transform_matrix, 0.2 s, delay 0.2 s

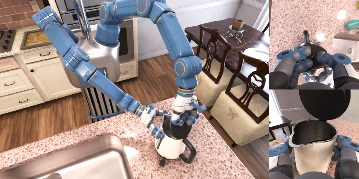R 609 331 174, 63 75 -21, 77 -64 0, 93, tips 0 -57 119, 16 58 119, -15 59 120. L 675 377 292, 42 -6 -91, 31 -93 21, 9, tips 0 17 108, 15 -16 109, -18 -14 109. Camera 986 145 845, -68 10 -72, 18 98 -3
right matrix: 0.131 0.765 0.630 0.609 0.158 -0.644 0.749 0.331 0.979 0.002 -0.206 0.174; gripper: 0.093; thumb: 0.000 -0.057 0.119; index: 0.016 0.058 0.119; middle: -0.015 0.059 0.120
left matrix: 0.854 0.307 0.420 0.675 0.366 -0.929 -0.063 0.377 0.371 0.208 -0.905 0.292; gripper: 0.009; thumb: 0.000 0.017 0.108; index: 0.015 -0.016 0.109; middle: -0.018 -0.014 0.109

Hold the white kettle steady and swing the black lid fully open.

right matrix: 0.134 0.767 0.628 0.610 0.162 -0.642 0.749 0.333 0.978 0.002 -0.211 0.171; gripper: 0.076; thumb: 0.000 -0.050 0.119; index: 0.015 0.050 0.119; middle: -0.016 0.051 0.120
left matrix: 0.841 0.347 0.415 0.701 0.466 -0.854 -0.232 0.395 0.274 0.388 -0.880 0.293; gripper: 0.011; index: 0.015 -0.016 0.110; middle: -0.013 -0.017 0.110
